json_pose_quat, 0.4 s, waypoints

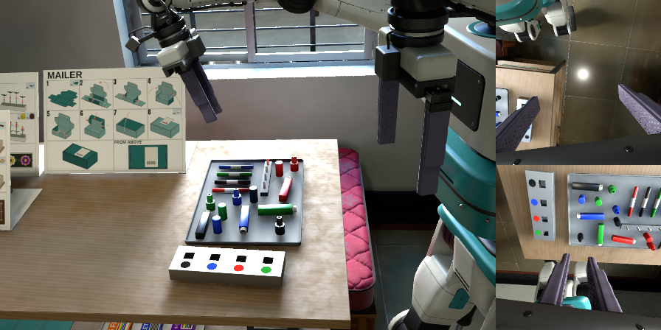R 539 -246 1095, -34 13 -93, -37 -93 0, 27. L 310 207 1200, 0 0 -100, 0 100 0, 128. Base. Camera 599 831 1591, -10 -86 -51, -99 16 -7
{"right": {"position": [0.539, -0.246, 1.095], "rotation": [0.035, -0.965, 0.185, 0.181], "gripper": 0.027}, "left": {"position": [0.310, 0.207, 1.200], "rotation": [0.000, -0.001, 1.000, 0.000], "gripper": 0.128}, "base": [0.000, 0.000, 0.000]}

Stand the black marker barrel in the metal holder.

{"right": {"position": [0.551, -0.264, 1.057], "rotation": [0.082, -0.900, 0.386, 0.187]}}
